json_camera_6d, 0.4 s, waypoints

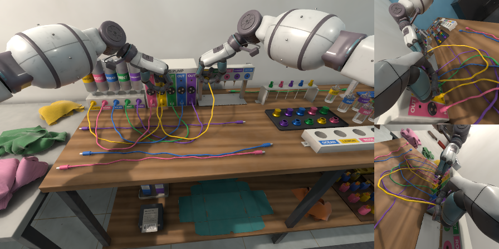R 90 -178 732, -8 66 75, -100 -9 -2, 0, tips 24 49 134, 28 68 136, 9 54 89. L -109 -141 711, 11 63 77, -98 17 0, 0, tips 22 -50 134, 28 -66 136, 9 -56 78. Base. Head -5 38. Camera 1249, 0 -79 -62
{"right": {"position": [0.090, -0.178, 0.732], "rotation": [-0.053, 0.746, -0.664, -0.996, -0.091, -0.024], "gripper": 0.000, "thumb": [0.024, 0.049, 0.134], "index": [0.028, 0.068, 0.136], "middle": [0.009, 0.054, 0.089]}, "left": {"position": [-0.109, -0.141, 0.711], "rotation": [0.137, 0.756, -0.640, -0.985, 0.174, -0.005], "gripper": 0.000, "thumb": [0.022, -0.050, 0.134], "index": [0.028, -0.066, 0.136], "middle": [0.009, -0.056, 0.078]}, "base": [0.000, 0.000, 0.000], "head": [-0.080, 0.666]}

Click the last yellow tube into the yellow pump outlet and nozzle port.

{"right": {"position": [0.090, -0.179, 0.733], "rotation": [-0.055, 0.745, -0.665, -0.995, -0.093, -0.022], "gripper": 0.000, "thumb": [0.025, 0.054, 0.131], "index": [0.028, 0.064, 0.134], "middle": [0.009, 0.055, 0.088]}, "left": {"position": [-0.104, -0.141, 0.685], "rotation": [0.171, 0.779, -0.603, -0.966, 0.253, 0.053], "gripper": 0.000, "thumb": [0.027, -0.070, 0.122], "index": [0.031, -0.047, 0.123], "middle": [0.009, -0.056, 0.078]}, "base": [0.000, 0.000, 0.000], "head": [-0.079, 0.666]}
